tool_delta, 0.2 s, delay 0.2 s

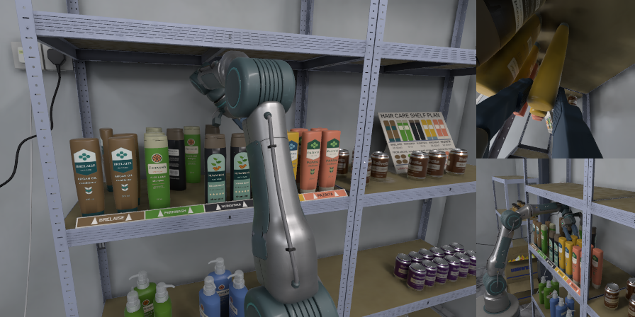R 56 122 902, 64 74 21, -31 0 95, 40. Base. Camera 1333, 0 22 98, 100 -1 0

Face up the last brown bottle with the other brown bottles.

R501502501500500500514 B500500500
